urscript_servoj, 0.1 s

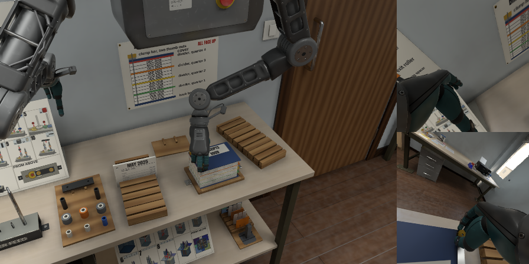R joints 0 32 -81 101 45 -64 -92, 4 -52 113, 2 2 -100, -91 41 -1, 16, tips 20 31 124, 24 61 125, 6 64 125, -10 40 59. L joints -54 35 13 134 18 -45 22, 284 347 295, 0 0 -100, -100 0 0, 96, tips 15 12 123, 21 -106 124, 4 -106 125, -13 -107 122. Torso joints 681. Base. Camera -777 295 915, 73 -31 -61, -39 -92 0
servoj([0.0086, 0.5635, -1.4171, 1.7599, 0.7881, -1.1106, -1.6090]) # right
rq_move(212) # right
set_thumb([0.020, 0.031, 0.124]) # right
set_index([0.024, 0.061, 0.125]) # right
set_middle([0.006, 0.064, 0.125]) # right
set_ring([-0.010, 0.040, 0.059]) # right
servoj([-0.9406, 0.6054, 0.2322, 2.3463, 0.3191, -0.7876, 0.3801]) # left
rq_move(0) # left
set_thumb([0.015, 0.012, 0.123]) # left
set_index([0.021, -0.106, 0.124]) # left
set_middle([0.004, -0.106, 0.125]) # left
set_ring([-0.013, -0.107, 0.122]) # left
set_torso([0.681])
set_base([0.000, 0.000, 0.0000])

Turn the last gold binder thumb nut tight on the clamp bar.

servoj([-0.1555, 0.6557, -1.2845, 1.8222, 0.6923, -0.8449, -1.3256]) # right
rq_move(252) # right
set_thumb([0.019, 0.036, 0.123]) # right
set_index([0.023, 0.059, 0.124]) # right
set_middle([0.006, 0.059, 0.124]) # right
set_ring([-0.010, 0.041, 0.057]) # right
servoj([-0.9387, 0.6052, 0.2315, 2.3462, 0.3172, -0.7893, 0.3805]) # left
set_base([0.000, 0.000, 0.0001])
